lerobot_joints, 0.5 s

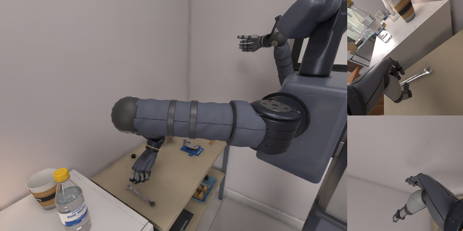R joints 55 61 3 129 38 -95 139, 495 -405 612, 95 30 7, 31 -91 -26, 96, tips 15 -12 123, 21 106 124, 4 106 125, -13 107 122, -28 104 102. L joints 96 43 -129 100 -104 93 -16, 461 353 65, -3 5 -100, 23 -97 -6, 14, tips 17 -26 106, 17 -67 108, 6 -43 74, -9 -40 65, -21 -39 59. Torso joints 702. Base. Camera -45 624 603, 68 -62 -39, -68 -74 -1
{"right_j1.pos": 55.0, "right_j2.pos": 61.3, "right_j3.pos": 2.8, "right_j4.pos": 128.6, "right_j5.pos": 37.5, "right_j6.pos": -95.0, "right_j7.pos": 138.6, "right_grip.pos": 100, "right_thumb_x.pos": 14.9, "right_thumb_y.pos": -12.0, "right_thumb_z.pos": 123.1, "right_index_x.pos": 21.1, "right_index_y.pos": 105.6, "right_index_z.pos": 124.2, "right_middle_x.pos": 3.9, "right_middle_y.pos": 106.3, "right_middle_z.pos": 125.3, "right_ring_x.pos": -12.5, "right_ring_y.pos": 106.7, "right_ring_z.pos": 121.6, "right_little_x.pos": -28.2, "right_little_y.pos": 104.4, "right_little_z.pos": 102.2, "left_j1.pos": 95.7, "left_j2.pos": 42.6, "left_j3.pos": -129.5, "left_j4.pos": 100.4, "left_j5.pos": -104.2, "left_j6.pos": 93.0, "left_j7.pos": -16.4, "left_grip.pos": 15, "left_thumb_x.pos": 16.8, "left_thumb_y.pos": -26.4, "left_thumb_z.pos": 106.4, "left_index_x.pos": 17.2, "left_index_y.pos": -67.2, "left_index_z.pos": 107.9, "left_middle_x.pos": 6.5, "left_middle_y.pos": -43.5, "left_middle_z.pos": 74.1, "left_ring_x.pos": -9.4, "left_ring_y.pos": -40.3, "left_ring_z.pos": 65.5, "left_little_x.pos": -21.2, "left_little_y.pos": -38.8, "left_little_z.pos": 59.3, "t1.pos": 702.4, "forward.pos": 0.0, "left.pos": 0.0, "turn_left.pos": 0.0}

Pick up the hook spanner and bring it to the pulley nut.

{"right_j1.pos": 54.4, "right_j2.pos": 61.2, "right_j3.pos": 3.2, "right_j4.pos": 128.9, "right_j5.pos": 37.4, "right_j6.pos": -94.9, "right_j7.pos": 138.6, "right_grip.pos": 100, "right_thumb_x.pos": 14.9, "right_thumb_y.pos": -12.0, "right_thumb_z.pos": 123.1, "right_index_x.pos": 21.1, "right_index_y.pos": 105.6, "right_index_z.pos": 124.3, "right_middle_x.pos": 3.9, "right_middle_y.pos": 106.3, "right_middle_z.pos": 125.3, "right_ring_x.pos": -12.6, "right_ring_y.pos": 106.7, "right_ring_z.pos": 121.6, "right_little_x.pos": -28.2, "right_little_y.pos": 104.3, "right_little_z.pos": 102.2, "left_j1.pos": 89.3, "left_j2.pos": 46.6, "left_j3.pos": -126.5, "left_j4.pos": 99.7, "left_j5.pos": -113.1, "left_j6.pos": 92.0, "left_j7.pos": -19.0, "left_grip.pos": 15, "left_thumb_x.pos": 16.9, "left_thumb_y.pos": -26.1, "left_thumb_z.pos": 106.1, "left_index_x.pos": 17.4, "left_index_y.pos": -67.6, "left_index_z.pos": 107.7, "left_middle_x.pos": 6.5, "left_middle_y.pos": -43.5, "left_middle_z.pos": 74.2, "left_ring_x.pos": -9.5, "left_ring_y.pos": -39.7, "left_ring_z.pos": 64.6, "left_little_x.pos": -21.0, "left_little_y.pos": -38.7, "left_little_z.pos": 58.9, "t1.pos": 704.8, "forward.pos": 0.0, "left.pos": 0.0, "turn_left.pos": 0.0}
